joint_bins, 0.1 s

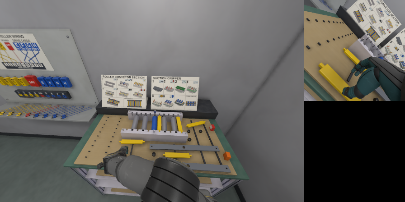R joints -87 24 -21 117 -47 36 107, 299 348 78, 0 0 -100, 100 0 0, 42, tips 12 12 105, 18 66 105, 4 66 105. Torso joints 578. Base. Camera 26 165 715, 80 5 -60, 6 -100 0

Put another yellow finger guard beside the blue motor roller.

128 133 127 128 126 124 133 134 128 128 128 128 128 128 128 128 128 128 128 128 128
